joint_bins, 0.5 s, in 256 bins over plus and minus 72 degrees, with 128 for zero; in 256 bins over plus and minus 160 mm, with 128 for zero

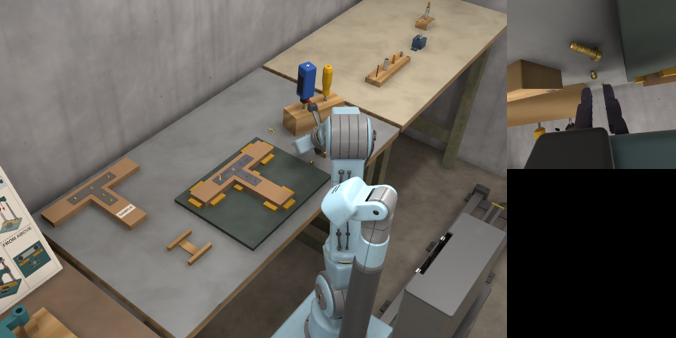R joints 33 11 -22 121 67 37 69, 423 -337 21, 70 -18 -69, 26 97 1, 16. Torso joints 311. Base. Camera -303 810 1107, 47 -58 -66, -77 -63 1

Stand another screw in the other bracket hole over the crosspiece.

128 129 128 129 131 128 125 56 128 128 128 128
